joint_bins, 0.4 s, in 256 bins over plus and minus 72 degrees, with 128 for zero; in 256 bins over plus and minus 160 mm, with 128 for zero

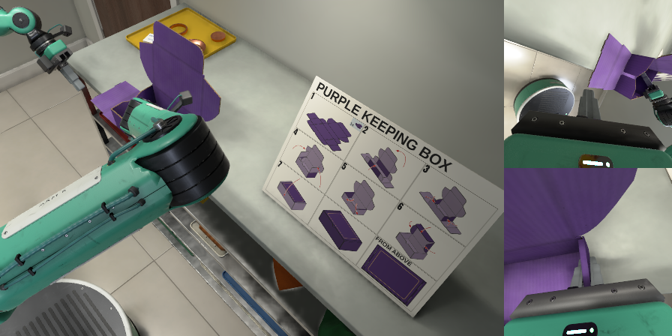R joints 110 19 -127 106 -122 56 -79, 649 -56 25, 59 2 -80, 3 -100 0, 9. L joints 71 76 -80 106 120 -57 33, 539 330 39, 14 -66 -74, 21 -71 68, 0. Torso joints 534. Base. Camera 268 -668 802, 43 45 -78, 72 -69 0

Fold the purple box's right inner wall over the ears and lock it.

128 128 128 128 128 128 128 18 127 128 128 128 129 128 127 0 128 128 128 128
